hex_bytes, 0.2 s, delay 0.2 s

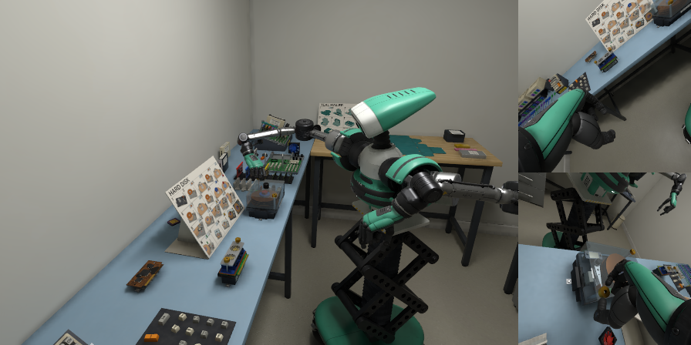R -20 653 1544, 0 100 0, 61 0 -79, 15, tips 18 26 106, 17 68 108, 6 43 74, -10 40 66, -21 39 60. L 308 538 785, 1 100 1, 97 -1 -25, 21, tips 15 -22 125, 15 -72 126, 7 -43 74, -10 -40 66, -21 -39 60. Base. Camera 762, -1 37 93, 100 2 0

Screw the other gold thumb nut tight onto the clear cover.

8058077FE8018067F9D79800800800800800800800800800800800800800800800800800800800800800C8F800800800800800800800800800800800800800800800800800800
